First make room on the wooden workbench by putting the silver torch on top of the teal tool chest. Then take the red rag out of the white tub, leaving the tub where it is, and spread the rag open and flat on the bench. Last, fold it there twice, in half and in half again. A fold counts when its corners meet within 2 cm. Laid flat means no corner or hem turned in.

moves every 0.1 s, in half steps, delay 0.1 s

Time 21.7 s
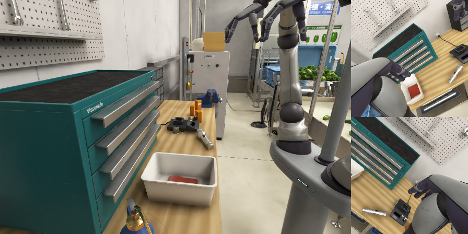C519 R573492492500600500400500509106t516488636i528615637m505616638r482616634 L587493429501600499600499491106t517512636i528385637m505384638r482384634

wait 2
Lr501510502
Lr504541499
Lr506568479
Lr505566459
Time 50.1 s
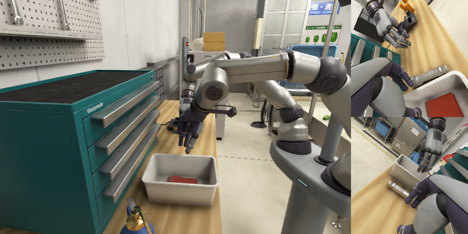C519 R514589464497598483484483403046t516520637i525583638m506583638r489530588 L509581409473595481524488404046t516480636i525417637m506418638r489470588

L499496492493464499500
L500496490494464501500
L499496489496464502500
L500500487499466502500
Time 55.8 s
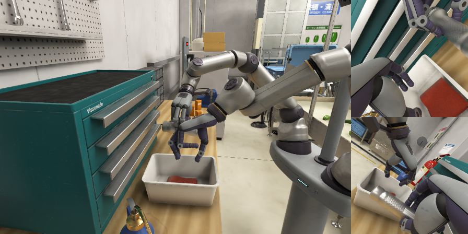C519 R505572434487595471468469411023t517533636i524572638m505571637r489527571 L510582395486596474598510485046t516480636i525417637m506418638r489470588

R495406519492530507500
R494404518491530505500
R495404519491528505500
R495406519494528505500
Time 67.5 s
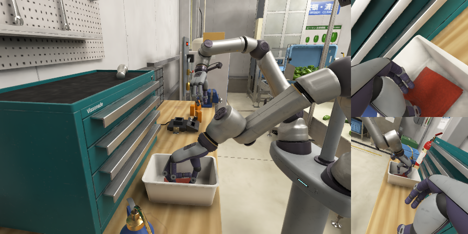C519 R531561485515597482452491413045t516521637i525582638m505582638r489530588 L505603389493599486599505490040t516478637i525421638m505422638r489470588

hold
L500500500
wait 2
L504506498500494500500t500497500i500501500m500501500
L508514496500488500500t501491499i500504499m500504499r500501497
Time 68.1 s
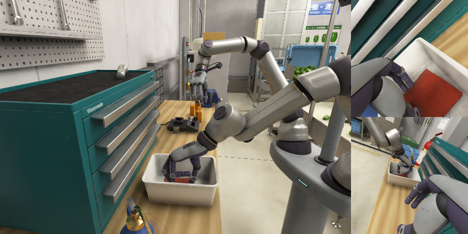C519 R531561485515597482452491413045t516521637i525582638m506582638r489530588 L505602389494599488599505490044t516479637i525419638m505419638r489469588

L508522496500488500500t500497500i500501500m500501500r500500499
L505526496502490501500t500501500r500500501
L503526500
L500524500
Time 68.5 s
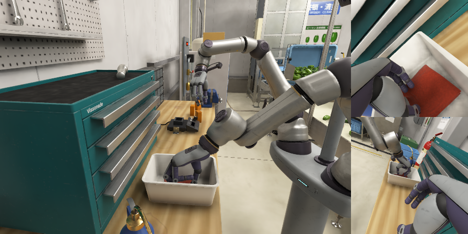C519 R531561485515597482452491413045t516521637i525582638m505582638r489530588 L507607388494599488600506499038t517475636i525420638m505420637r489469588

L500516500
hold
Lt500501500
hold
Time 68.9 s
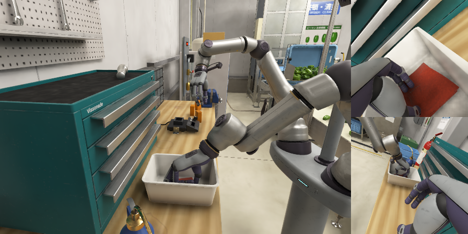C519 R531561485515597482452491413045t516521637i525582638m505582638r489530588 L507609389494599489600506499039t516476636i525420638m506420637r489469588

hold
L500504500
L500508500t500502501m500500501
hold
L501508498
L501510498
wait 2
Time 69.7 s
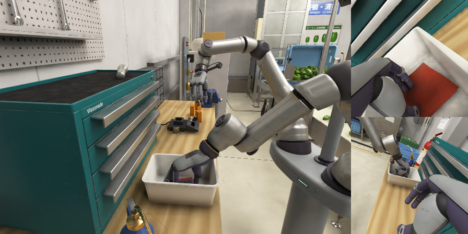C519 R531561485515597482452491413045t516521637i525582638m505582638r489530588 L507609388494599489600506499039t516475637i525420638m505420638r489469588

L498510499498500499500t500503500m500500499
Lt501504500
L500508500
hold
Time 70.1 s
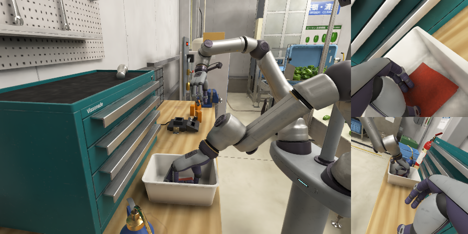C519 R531561485515597482452491413045t516521637i525582638m506582638r489530588 L507609388495599488600505499039t517476636i525421638m506420637r489469588

Lt500504501
hold
hold
L500510500500500497500
Lt501504501
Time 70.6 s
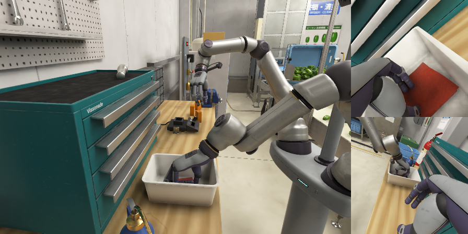C519 R531561485515597482452491413045t516521637i525582638m506582638r489530588 L507609388495599488600505499039t516476637i525421638m505420637r489469588

hold
Lt501505501i500498501
hold
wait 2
Lt501496500i499505499m500504500
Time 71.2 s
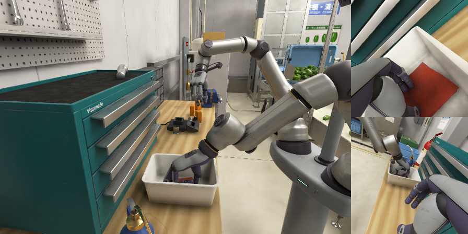C519 R531561485515597482452491413045t516521637i525582638m505582638r489530588 L507609389495599488600505499039t516476637i525421638m505420637r489469588

Lt501495500
L500508497i500505500m500504501
Lt501499499i500499500m500499500
L498508499t501489498i500504499m500504499r500501497
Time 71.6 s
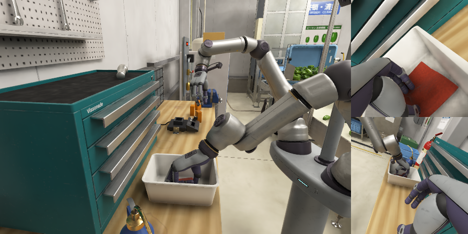C519 R531561485515597482452491413045t516521637i525582638m505582638r489530588 L507609388496599488600504499032t516474637i525425638m505424638r489469588

Lt502479495i499510498m500510497r500502495
Lt503474493i499513497m500513496r500502495
Lt502480493i499511497m500510496r500501495
L500506500t501494498i500505499m500505499r500501495
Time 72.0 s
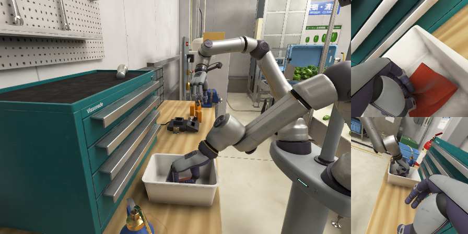C519 R531561485515597482452491413045t516521637i525582638m505582638r489530588 L507610388495599488600504499001t518453632i524435636m506435634r489471583

L500508500t499502501i500501500m500500501r500501495
L500508500t499505503i500500501m500498502r500501495
Lt499506503i500499501m500498502r500501495
L503510500r500500495
